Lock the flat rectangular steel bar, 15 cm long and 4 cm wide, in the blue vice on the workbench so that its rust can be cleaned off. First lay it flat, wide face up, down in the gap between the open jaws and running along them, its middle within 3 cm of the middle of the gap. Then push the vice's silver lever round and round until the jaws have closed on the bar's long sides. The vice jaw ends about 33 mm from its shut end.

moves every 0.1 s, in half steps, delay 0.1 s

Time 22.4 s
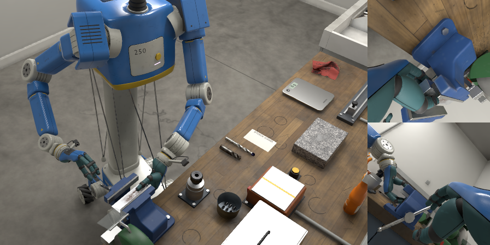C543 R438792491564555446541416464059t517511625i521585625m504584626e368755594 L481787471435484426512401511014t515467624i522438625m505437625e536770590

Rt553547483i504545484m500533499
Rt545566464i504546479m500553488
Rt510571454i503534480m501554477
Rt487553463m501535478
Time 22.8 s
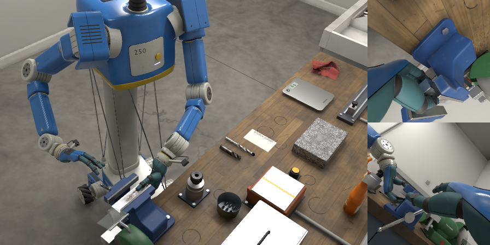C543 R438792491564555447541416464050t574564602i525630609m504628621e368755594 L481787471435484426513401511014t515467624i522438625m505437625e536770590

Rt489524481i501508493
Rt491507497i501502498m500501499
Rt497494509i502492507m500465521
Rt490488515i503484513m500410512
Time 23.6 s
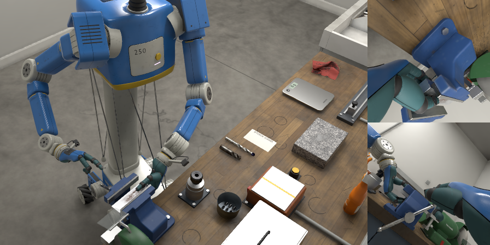C543 R438792491564555447541416464000t538582594i529614620m505539575e368755594 L481787471435484426513401511014t515467624i522438625m505437625e536770590

Rt498497501m500501494
Rt500497501
R511502497i500499500
R525510485497500501500
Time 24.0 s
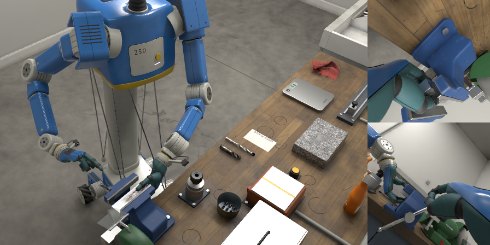C543 R439792490565555447541416465000t533579594i529610622m505540564e369755593 L481786471435484426512401511014t515467624i522438625m505437625e536770590

R532514477t499499500 L501490503
R532512477
R529512478 L501490503499500502500t506466483
R525512477 L500490504
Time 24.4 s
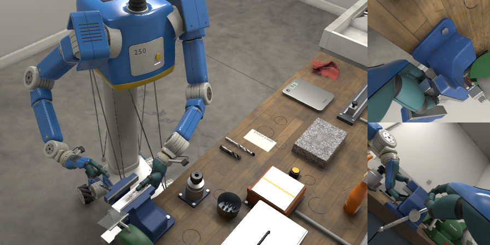C543 R444796485564554446542416465000t533578594i529610621m505540564e371760588 L481786471435484426513401511014t515467624i522438625m505437625e536770590

R505512471
R479514460
R464534451
R461560452
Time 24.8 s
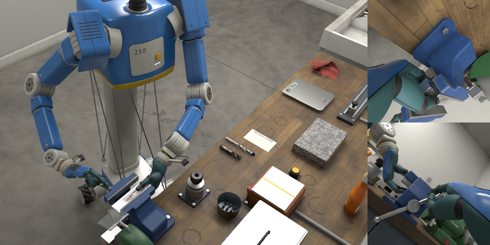C543 R443801476565554446542416466000t533578594i532613620m505540564e374764578 L481786471435484426513401510014t516467624i522438625m505437625e536770590

R471586467
R493604492i496495502
R520598525i497493503
R544580556i499491504
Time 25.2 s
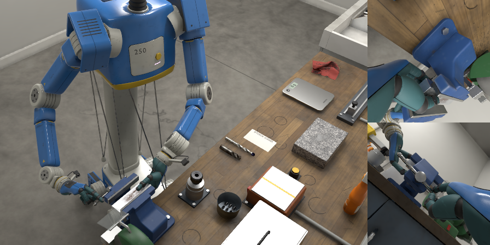C543 R440817472565553446541415466000t533578594i528620617m505540564e380769571 L481786471435484426513401510014t516467624i522438625m505437625e536770590

R561542577i501489505
R573504589i503489505e523508569 L503490506
R569460584i505489504e506494573
R558424568i507491504e485480565
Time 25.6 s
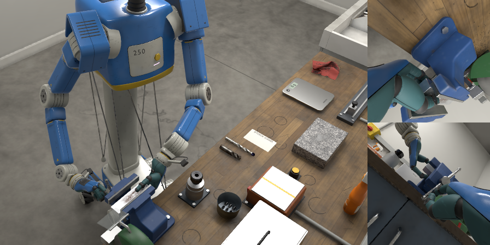C543 R451825485564554446540416463000t533578594i521609621m505540564e387773580 L480786470435484426512401510014t516467624i522438625m505437625e536770590

R533400538496496502500i508496502e467470541
R510388506i507499500 L503492506497500501500
R484398472i506505499 L502492504
R463418444i504511497
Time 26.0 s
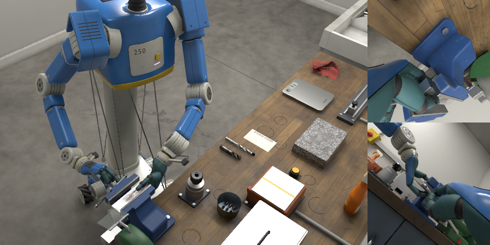C543 R455806490564555447542416464000t533578595i528589626m505540564e381768590 L481786471435484426512401510014t516467624i522438625m505437625e537770590

R446458425i503515497
R440496416i501515497
R444538426i498515496
R454574443i495512496
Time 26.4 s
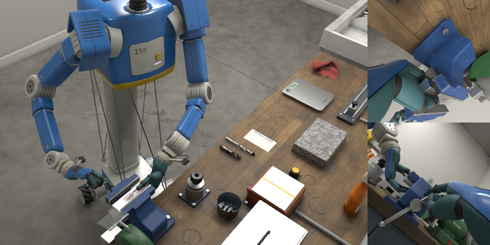C543 R445801476565554447543416467000t533578595i538605623m505540564e374764579 L481786471435484426512401511014t516467624i522438625m505437625e536770590

R479594476i493507498
R504600509i493502500
R531586541i493494503
R556564567i493489506
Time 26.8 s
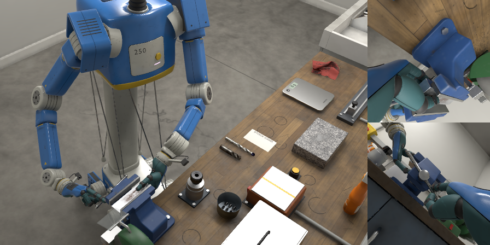C543 R442819472566553446541415466000t533578595i531625614m505540564e381770570 L480786471435484426512401510014t516467624i522438625m505437625e536770589

R567526583
R573484589i499488506
R562442576i503491504
R550408557i507493503e480476558
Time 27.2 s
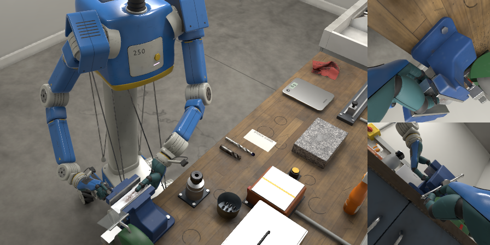C543 R453823486565554446540416463000t533578595i516611620m505540564e387773581 L480786470435484426512401510014t516467624i522438625m505437625e536770590

R525392521i509499501
R502388489i509503500 Li498528487m500510496
R476406458i507506499
R455434434i508518496
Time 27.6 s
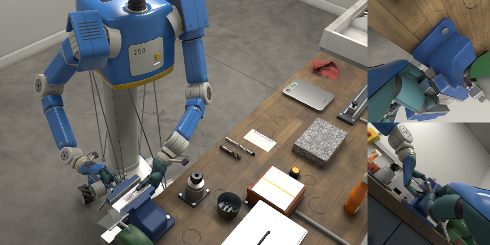C543 R454803487564555447542417465000t533578595i527590626m505540564e378766586 L481786471435484426512401511014t516467624i520438625m505437624e537770590

R444476421i507519495
R439518418i506520494
R449558436i502511495
R466584459i498506498
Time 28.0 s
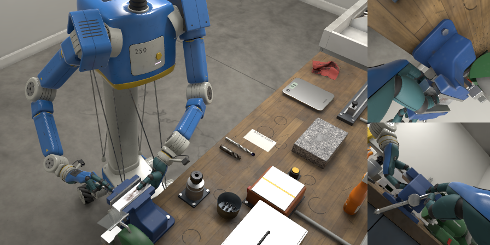C543 R444803473565554447542416467000t533578595i539613619m505540564e375765576 L481786471435484426512401510014t516467624i519438625m505438624e537770590

R490592490i495501500
R512586516i494497502
R525568533i494488507
R531548541i494488507 Lt504467483i500527487m500509497
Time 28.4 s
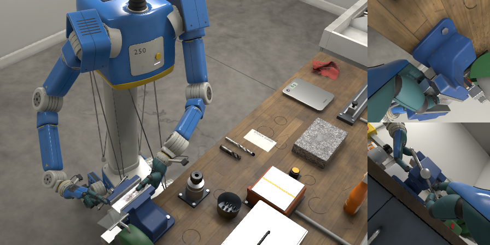C543 R443820471566553446540415466000t533578595i533625613m505540564e383771569 L480786470435484426512401510014t516467624i519438625m505438624e536770590

R533530542i495486508
R530518540i498487506
R521508528i500488506
R516506521i507489505
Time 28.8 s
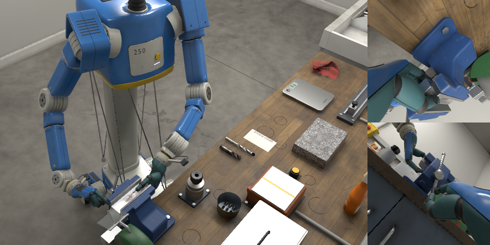C543 R448826477565553446539415464000t533578595i520620617m505540564e387774572 L480786471435484426512401510014t517467624i523438625m505437625e536770590

Ri509485507
Ri511484506
Ri512485506
R516506523i512482507
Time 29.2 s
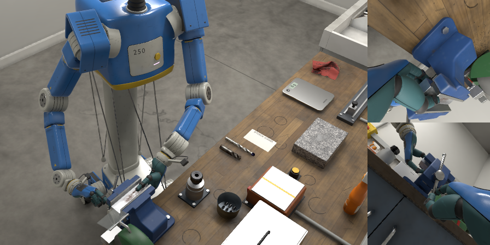C543 R448825477566553446538415464000t533578595i520618617m505540564e387774573 L480786471435484426512401510014t517467624i523438625m505437625e537770590

R525506533i512482506
R526506536i512478507
Ri515480507
R521506528i516477507
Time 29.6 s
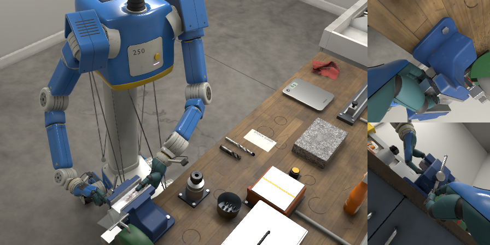C543 R449825478565553446537415462000t533578595i518615618m505540564e388774575 L480786471435484426512401510014t517467624i523438625m505438625e537770590

Ri517479507
Ri518478507 Lt502470487i496525489m500508497
R508502518i519477507 Lt501485495i498512496m500504499
R493496505i520475507 Lt500501500i499500500m500499500
R477490500i518474506e484492488 Lt500502500i499497500m500497500
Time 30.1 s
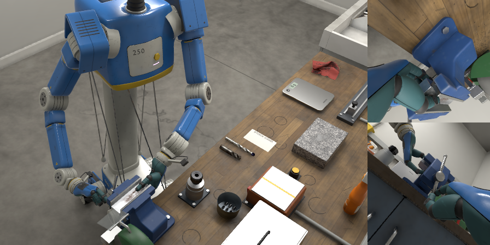C543 R448825477566553446537415461000t533578595i523613620m505540564e387773574 L480786471435484426512401510015t517468624i524438625m505437625e537770590

R464486507i512476505 Lt500505500i501496500m500496500
R457478522 Lt499510500i500494500m500493500
R453470537i505489501 Lt499508501i499494500m500493500
R448464537i499500500 Lm499494500
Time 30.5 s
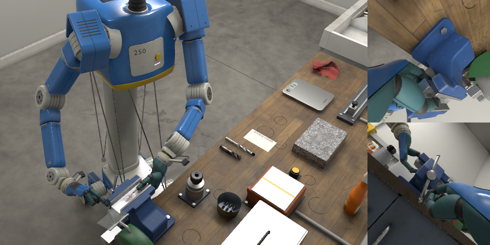C543 R442822477565554447540416463000t533578595i536592626m505540564e383771575 L481785470435483426513402511026t517472624i524431626m505431625e537770590

R449460528i494516497 Li498499499m499500500
R451458520i493516497 Lt499500500i498501500
R454456515i495515497 Lt499502500i499500500m500501500
R467468509i496508498
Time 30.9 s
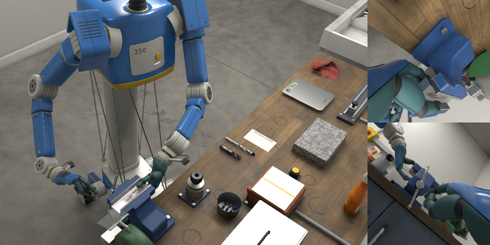C543 R429813484565554446542416465000t533578595i532603623m505540564e373763583 L481785471435483426513401511034t515477625i521428625m504428625e536770590

R487484506 Lt500502500
R498494503 L514498520
L532498540
L546496559
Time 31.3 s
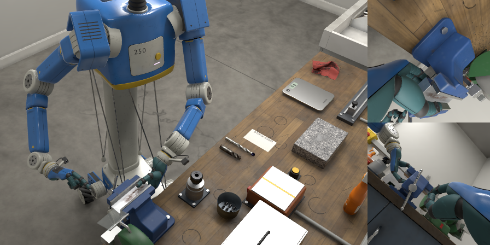C543 R426811484565554446542416465000t533578595i529609622m505540564e372761584 L481785472435483426513401511037t515479625i521428625m504427625e537770591

L551490571
L548478581e544516572
L537464584
L530456584
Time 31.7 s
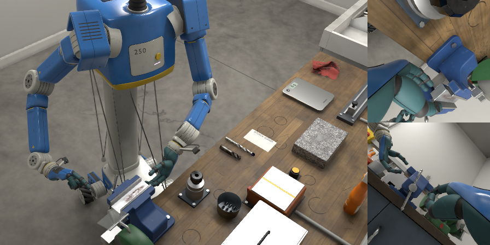C543 R426811484565554446542416465000t533578595i529609622m505540564e372761583 L493783488435483425513401511037t515479625i521427625m504427625e547775609

L527456585
L517468558
L506484526
hold
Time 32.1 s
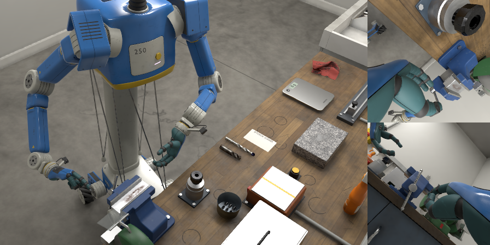C543 R426810485565554446542416465000t533578595i529609622m505540564e372761583 L497775503435483426512401511037t515479625i521427625m504427625e551777619

L500498500
hold
hold
hold
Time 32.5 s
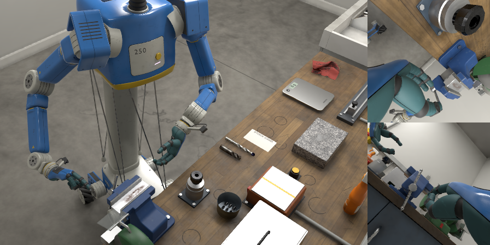C543 R426811484565554446542416465000t533578595i529609622m505540564e372761583 L497775502435483426513401511037t515479625i521427625m504427625e551777619

L503498502
hold
hold
hold
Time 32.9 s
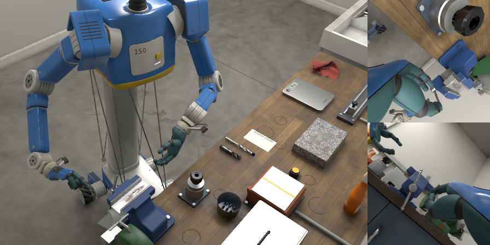C543 R426811484565554446542416465000t533578595i529609622m505540564e372761583 L498776502435483426513401511037t515479625i521427625m504427625e551777619

hold
hold
hold
hold
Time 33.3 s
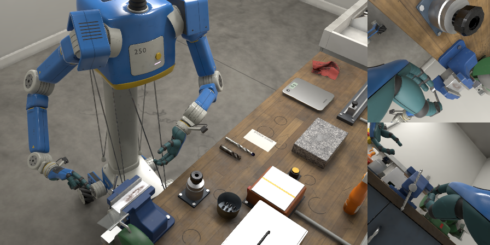C543 R426811484565554446542416465000t533578595i529609622m505540564e372761583 L498776502435483426513401511037t515479625i521427625m504427625e551777619

hold
hold
hold
hold
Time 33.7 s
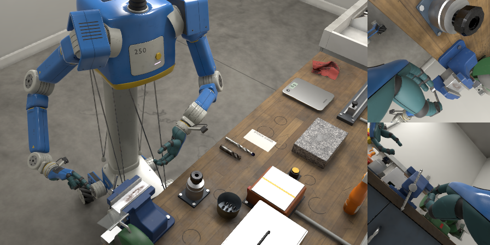C543 R426811484565554446542416465000t533578595i529609622m505540564e372761583 L498776502435483426513401511037t515479625i521427625m504427625e551777619

done
